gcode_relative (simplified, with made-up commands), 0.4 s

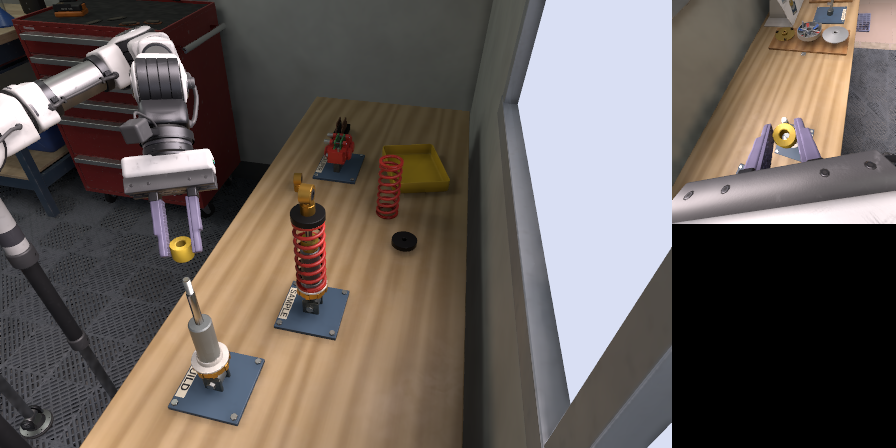R 607 -217 288, 8 -70 -71, -99 -11 0, 29. Base. Camera 765 -669 678, 8 77 -63, 99 -11 0

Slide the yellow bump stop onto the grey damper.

G91 G1 X1.6 Y-12.8 Z-1.5 A0.0 B0.0 C0.0 S0.0
